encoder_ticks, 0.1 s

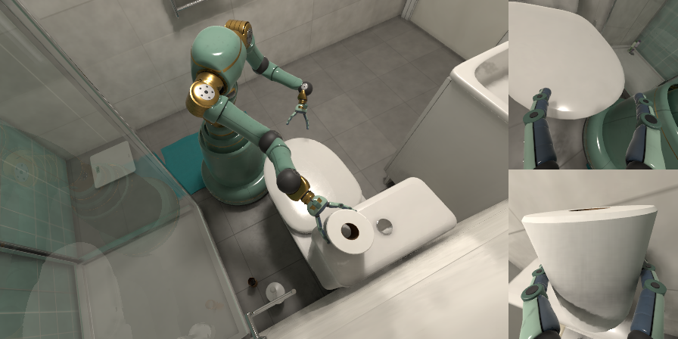R joints 70 1 47 89 -2 -59 67, 588 -444 878, 89 -40 -19, -44 -86 -24, 83, tips 0 -50 96, 0 49 96. L joints 13 29 -17 95 89 -71 26, 351 77 553, 4 -88 -48, -94 -20 29, 83, tips 0 50 96, 0 -49 97. Torso joints 155. Camera 511 -661 1544, -25 41 -88, 94 33 -11
2849,2055,2585,3064,2026,1382,2811,83,0,-50,96,0,49,96,2197,2377,1852,3132,3057,1245,2339,83,0,50,96,0,-49,97,155

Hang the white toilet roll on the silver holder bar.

2868,2035,2626,3116,1991,1340,2874,74,0,-31,100,0,17,100,2197,2377,1852,3132,3057,1245,2339,83,0,50,96,0,-49,97,155
